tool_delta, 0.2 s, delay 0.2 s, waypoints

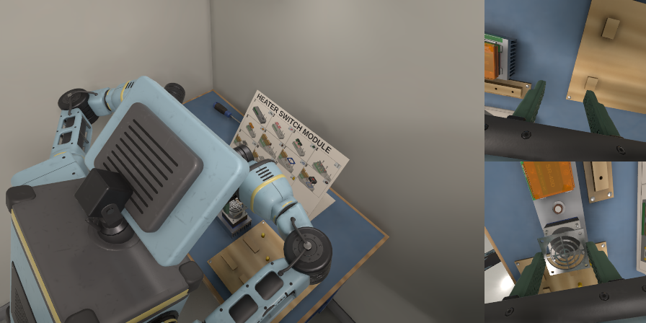R 10 854 545, 0 100 -1, 78 1 62, 59. L -192 846 791, 1 100 0, -62 1 78, 55. Base. Camera 973, 3 76 64, 100 -4 0

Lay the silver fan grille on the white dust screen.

R500500510499500500490 L499500500499501501500 B500500500
